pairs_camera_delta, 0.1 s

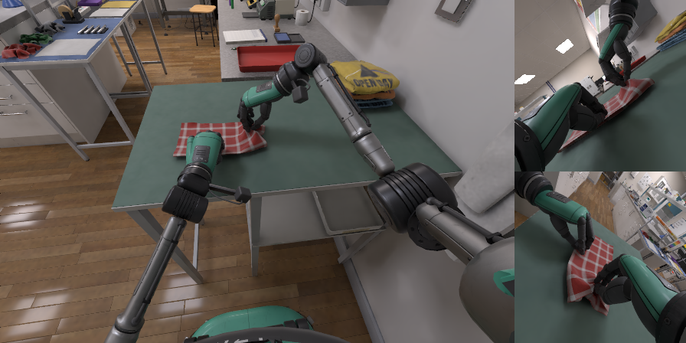R -13 -123 584, -13 62 78, -99 -16 -3, 0, tips 15 45 121, 21 58 125, 4 55 124, -13 53 121, -27 54 109. L -101 -62 558, 4 -10 99, -6 99 10, 0, tips 14 -46 123, 21 -51 126, 4 -50 125, -13 -47 122, -28 -49 109. Base. Head -8 45. Camera 1313, 1 -63 -78

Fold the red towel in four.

R: position x=-7 y=-6 z=-8 rotation rx=+0.0 ry=-0.4 rz=+0.3 thumb thumb_x=+3 thumb_y=+19 thumb_z=-10 index index_x=-1 index_y=-15 index_z=-6 middle middle_x=+1 middle_y=-5 middle_z=-2 ring ring_x=+0 ring_y=+0 ring_z=+0 little little_x=+0 little_y=+0 little_z=+0 | L: position x=+0 y=+0 z=+0 thumb thumb_x=+5 thumb_y=-24 thumb_z=-12 index index_x=-2 index_y=+18 index_z=-8 middle middle_x=+0 middle_y=+6 middle_z=-3 ring ring_x=+0 ring_y=+0 ring_z=+0 little little_x=+0 little_y=+0 little_z=+0 | base forward=+0 left=+0 turn_left=+0.0
